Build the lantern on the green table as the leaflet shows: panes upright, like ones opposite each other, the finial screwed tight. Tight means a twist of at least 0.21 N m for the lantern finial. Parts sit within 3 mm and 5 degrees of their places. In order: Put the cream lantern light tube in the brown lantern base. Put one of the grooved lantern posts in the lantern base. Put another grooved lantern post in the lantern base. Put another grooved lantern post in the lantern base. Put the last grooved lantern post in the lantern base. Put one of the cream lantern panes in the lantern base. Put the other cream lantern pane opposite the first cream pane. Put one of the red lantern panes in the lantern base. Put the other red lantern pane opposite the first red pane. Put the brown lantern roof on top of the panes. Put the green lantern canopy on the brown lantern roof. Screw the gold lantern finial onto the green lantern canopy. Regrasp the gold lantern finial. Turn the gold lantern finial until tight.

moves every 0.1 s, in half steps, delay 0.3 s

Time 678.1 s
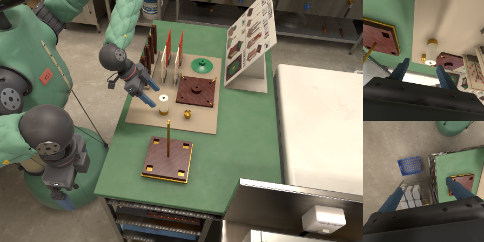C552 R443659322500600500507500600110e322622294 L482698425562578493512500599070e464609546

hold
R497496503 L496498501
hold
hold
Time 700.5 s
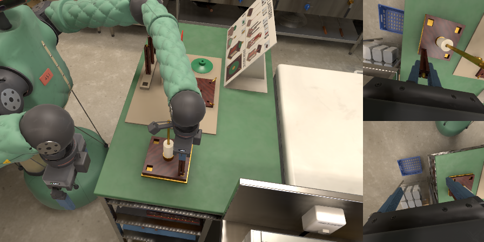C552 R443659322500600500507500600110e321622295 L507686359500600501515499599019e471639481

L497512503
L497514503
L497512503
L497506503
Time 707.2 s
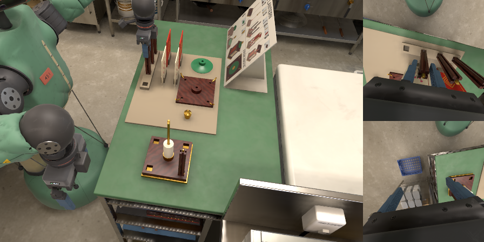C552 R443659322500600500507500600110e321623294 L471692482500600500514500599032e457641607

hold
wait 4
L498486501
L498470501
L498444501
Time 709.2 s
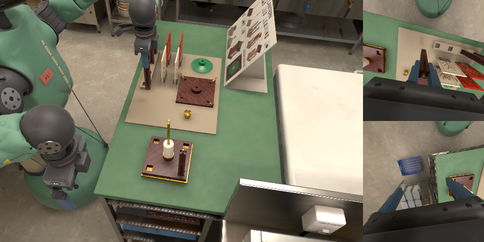C552 R444659322500600500507500600110e321622294 L474676444500600501514499599020e468626572

L505500394e518500386
L507502391e515504383
L506500396e511506384
L506500396e507510385
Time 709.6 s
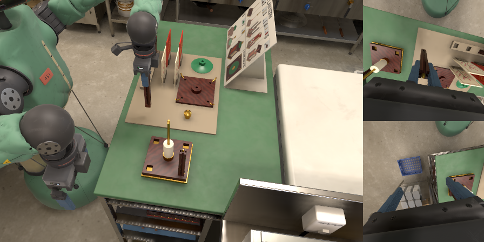C552 R443659322500600500507500600110e321622294 L476676421500600501514499599019e473624550

L507500393e501512380
L507500393499502498500e496514382
L506498396e491516381
L505498398e488518385
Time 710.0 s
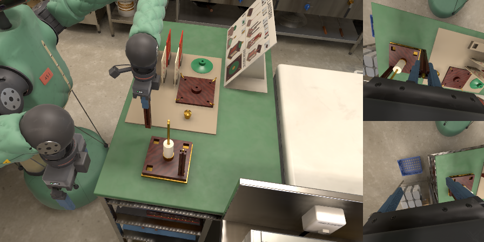C552 R443659322500600500507500600110e321622294 L477677397500600501514499599019e474624527

L506500404e485522390
L505512421e487526408
L504524444e493528429
L501528470e499526454
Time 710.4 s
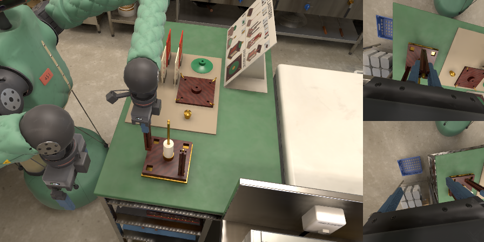C552 R443659322500600500507500600110e321622295 L479678374500600501515499599019e472626504

L501526489
L500516500
L499506502
hold
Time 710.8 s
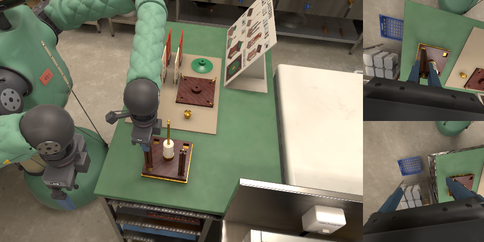C552 R444659322500600500507500600110e321621295 L480683364501600501515499599019e470629491

hold
hold
hold
L497500503
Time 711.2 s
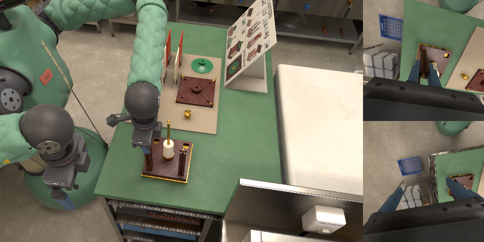C552 R443659322500600500507500600110e321622295 L480685363501600500515500599019e471630490

L495502504
L495502504
hold
hold
hold
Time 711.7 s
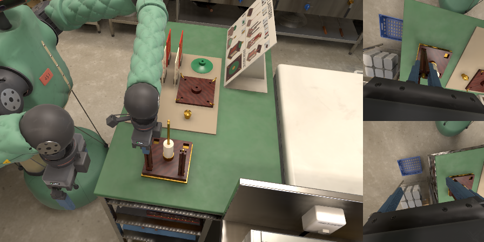C552 R443659322500600500507500600110e321622295 L480686364501600500515499599019e471631490

L496498501
L496502501
L497504503
L497506503
L497510503
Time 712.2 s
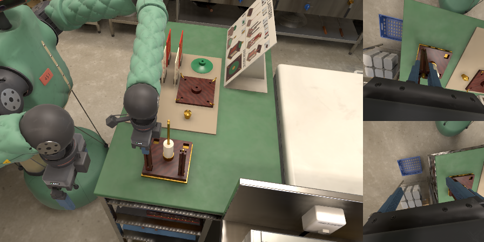C552 R443659322500600500507500600110e321622295 L479686363501600500515500599019e471631490

L497512503
L499514502
L499514502
hold
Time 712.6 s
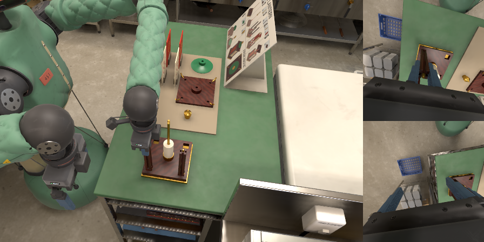C552 R443659322500600500507500600110e321622295 L479689364501600500515500599019e472632490

L497500503
hold
hold
L497498503501500502521
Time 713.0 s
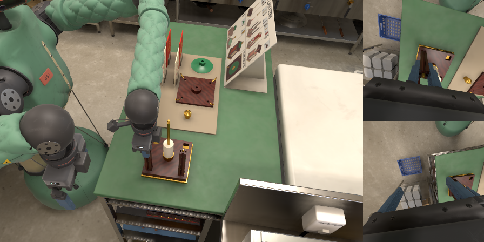C552 R443659322500600500507500600110e321622295 L479691364501600500515500599019e473633490

hold
hold
hold
hold
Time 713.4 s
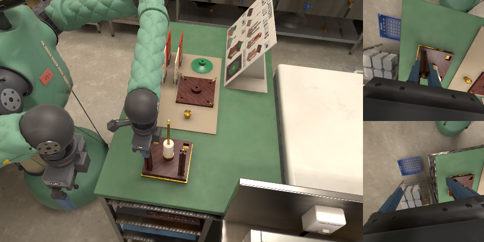C552 R443659322500600500507500600110e321622295 L479691364501600500515500599019e473633490

hold
hold
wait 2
R498496494 L498484501
R499496484 L499466502e490490488
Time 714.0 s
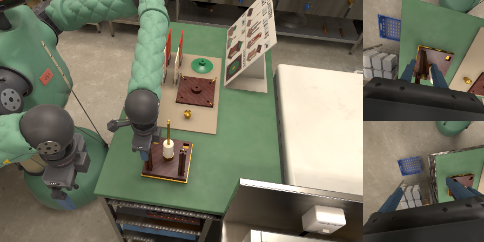C552 R443659322500600500507500600110e321622295 L479692364500600501515499599040e473634490

R502498464 L497438503e484478490
R504498451 L497420509e485476492
R505496448 L495424533e493476517
R505496455 L496438564500500500510e501476546
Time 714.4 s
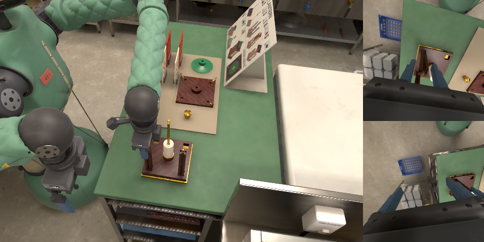C552 R444659319500600500507500600110e321622294 L479687364500600501515499599040e472632490

R503496470 L496462591e512484574
R501494481 L495482608e518494588
R501494489 L494494617e519500597
R498498494 L491496616e513502598
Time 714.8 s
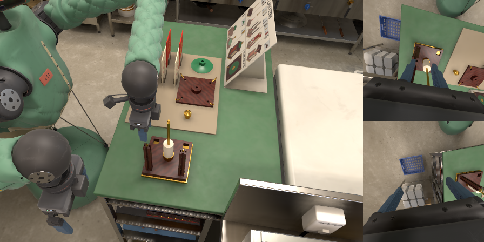C552 R445659309500600501507499600110e322625293 L479673372500600500515500599044e470625497

R498498499 L491496616e509504600
L492496617e505504601
L494496617e503506599
L494496617500498500500e499510601
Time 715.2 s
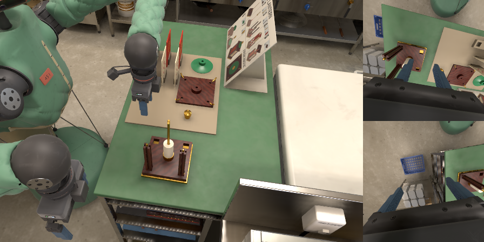C552 R446659306500600500507500600110e322626292 L478672396501600500515500599050e473622520

L492496619e495514602
L492496617e489514602
L494494617e486514598
L493494615e482516598
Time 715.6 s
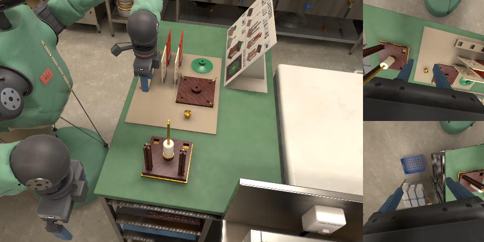C552 R446659306500600500507500600110e322626292 L477672420501600500515500599050e473622544

L493494615e478520599
L494496617e473524598
L494496617e469524597
L492496617e465526598
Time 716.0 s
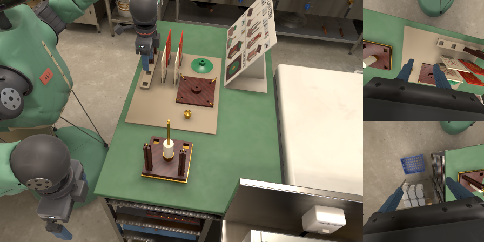C552 R446659306500600500507500600110e322626292 L475671445501600500514500599050e469624568

L491494616501498502500e460528596
L493494615e456532595
L494496612e455534587
L494498604e455534580
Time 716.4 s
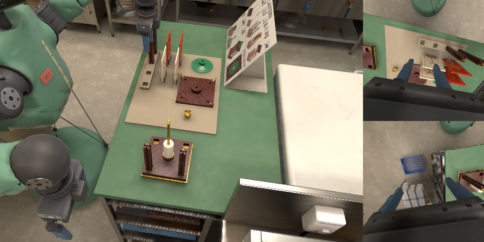C552 R446659306500600500507500600110e322626292 L474671469501600499514500599050e461629591

L494512590e460534569
L496526568
L496532537
L498530515502500499500
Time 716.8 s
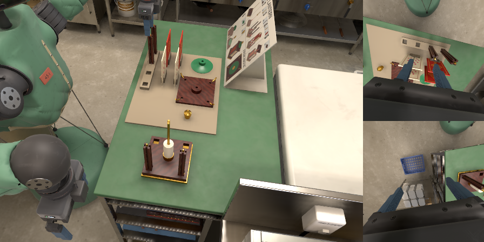C552 R446659306500600500507500600110e322626292 L473671492500600499514501599050e450636612

R498498501 L499520502
L498510501
L497502503
hold
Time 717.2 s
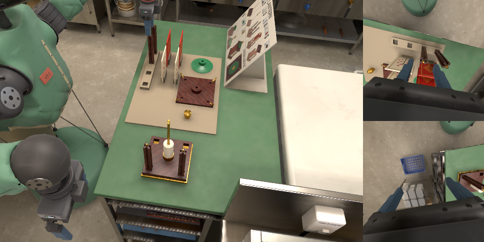C552 R446659306500600500507500600110e322627292 L473677499500600500514500599050e445641620

hold
hold
hold
hold
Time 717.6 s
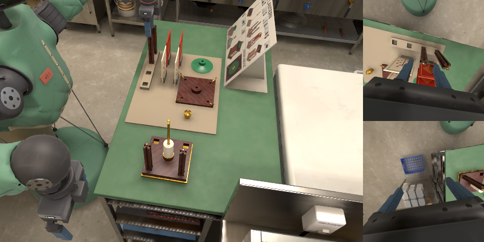C552 R446659306500600500507500600110e322627292 L473678499500600500514500599050e445642620

R494496502
R492494502
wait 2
R499496502
hold
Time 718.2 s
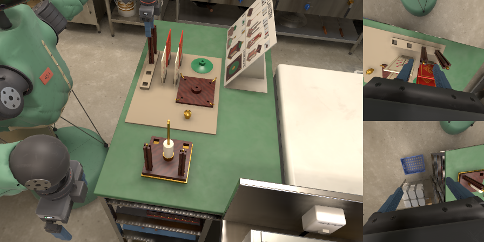C552 R445659306500600500507500600110e321627292 L473678499500600500514500599050e446642620

L499500502
L499508502
L499518502500502500500
L499532502
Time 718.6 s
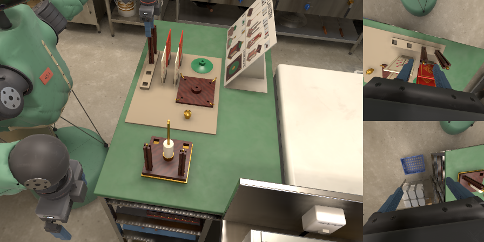C552 R445659306500600500507500600110e321627292 L473678499500600500514500599050e446642620

L499540502498502501482
L499544502
L499542502e506516500
L497532503
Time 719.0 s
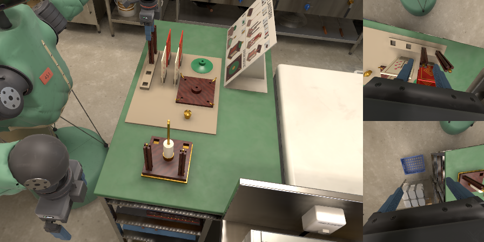C552 R445659306500600500507500600110e321627292 L473684499500600500515500599050e446644621

L497518503
hold
L499500502
L499498502500500500467
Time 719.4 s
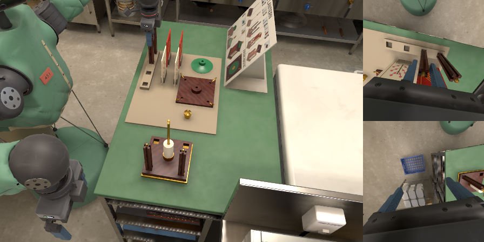C552 R445659306500600500507500600110e321627292 L473692499500600500515500599032e447648622

hold
hold
hold
hold
hold
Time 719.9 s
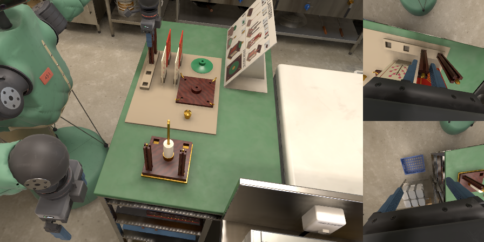C552 R445659306500600500507500600110e321627292 L473692499500600500515500599024e447648622

L498486501
L498470501
L499442502
L499418502
L497398503e493458485
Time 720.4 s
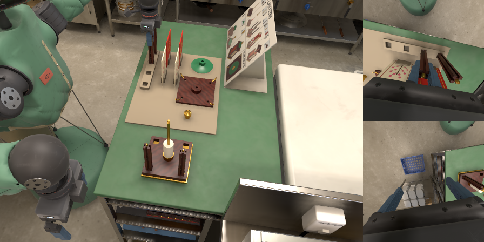C552 R445659306500600500507500600110e321627292 L473692499500600500515500599020e447648622

L497394503e492452481
L498388501e496454478
L499390498e500456473
L504390486e507452462
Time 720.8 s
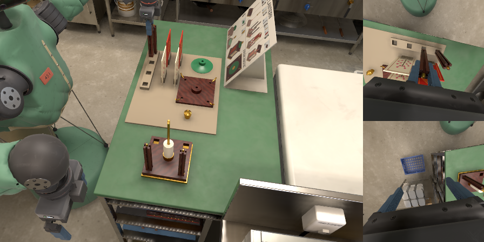C552 R445659306500600500507500600110e321627292 L473676499500600500515500599020e445642620

L510402470e516450449
L517428440e533454429
L525458417e545462413
L532492405e552474409
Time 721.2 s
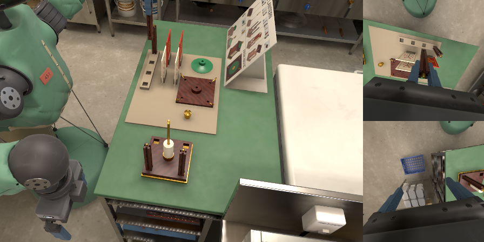C552 R445659306500600500507500600110e321627292 L474653498500600500515500599020e444631616

L534516404e552486411
L532530405e554494410
L530534405e552498409
L530536405e549500408
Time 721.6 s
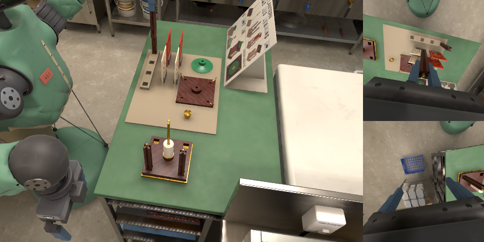C552 R445659306500600500507500600110e322627292 L479643481499600500515500599020e451622600

L530536405e547504406
L530534405e544508405
L532536405e541510402
L532536407
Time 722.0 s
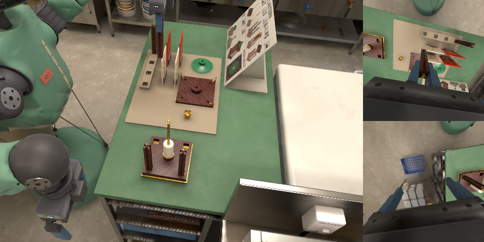C552 R445659306500600500507500600110e321626292 L486650460499600500515500599020e461621581

L530534407
L530534407
L530534407e527516396
L532534405e521514391
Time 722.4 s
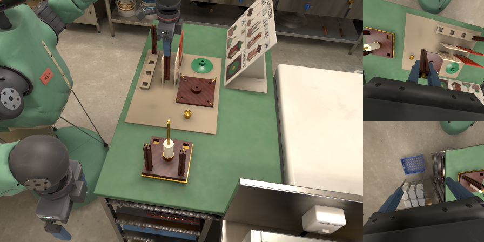C552 R445659306500600500507500600110e321626292 L494658439499600500515500599020e469622562

L531534403
L531536403
L532536407499500498500
L532534411e509528391
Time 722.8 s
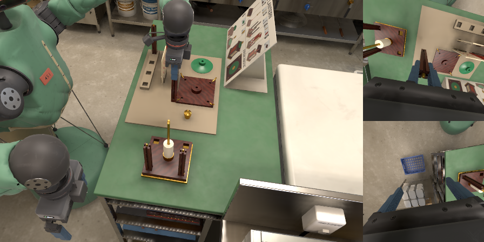C552 R445659306500600500507500600110e321626292 L500666419499600500515500599020e474624542

L528532419e504526396
L521534433
L515540454
L510540476
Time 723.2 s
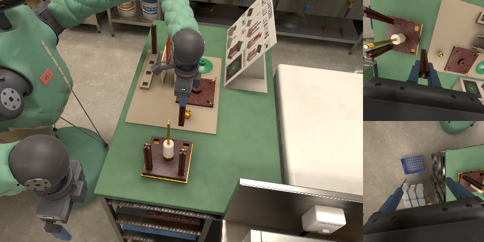C552 R445659306500600500507500600110e321626292 L508674398499600501515499599020e477629521

L505530494
L498518501
L497506503
L496500501
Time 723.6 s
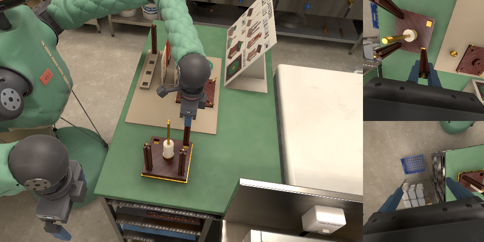C552 R445659306500600500507500600110e321626292 L511682387500600500515500599020e478634509

hold
hold
L499496504
hold
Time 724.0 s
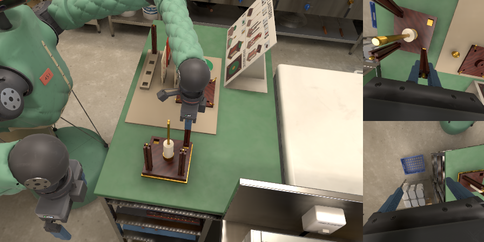C552 R445659306500600500507500600110e321626292 L511685386500600500515500599020e479636509

hold
L497498503
L495500504
L497502503
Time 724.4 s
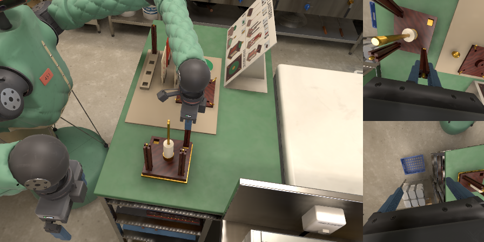C552 R445659306500600500507500600110e321626292 L512685386500600500515500599020e479636509

hold
hold
hold
hold
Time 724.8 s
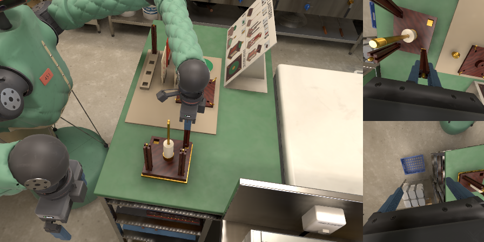C552 R445659306500600500507500600110e321626292 L511686387500600500515500599020e479636510

hold
L496498501
L496500501
L496504501
L497506503e500508487
L497510503e502508485
L497512503
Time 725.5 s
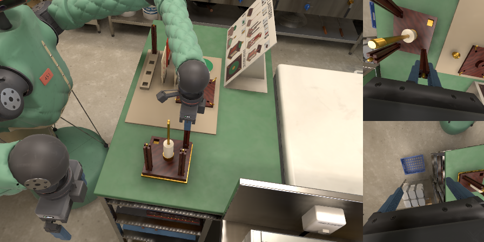C552 R445659306500600500507500600110e321626292 L511686386500600500515500599020e479637509

L499516502
L499514502
L496508501
hold
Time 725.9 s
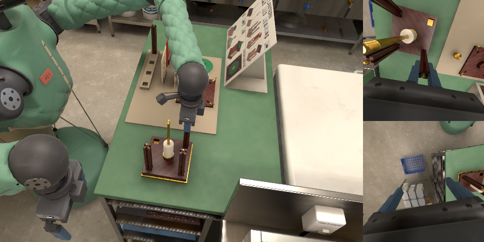C552 R445659306500600500507500600110e321626292 L511689386500600500515500599020e479637510

hold
hold
L499498502500500500521
hold
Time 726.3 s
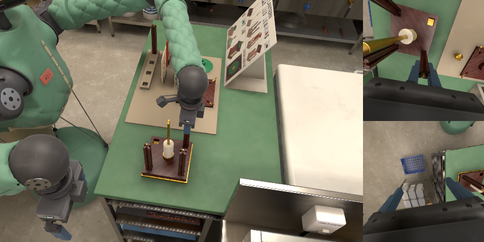C552 R445659306500600500507500600110e321626292 L511691386500600500515500599020e480638510

hold
hold
hold
hold
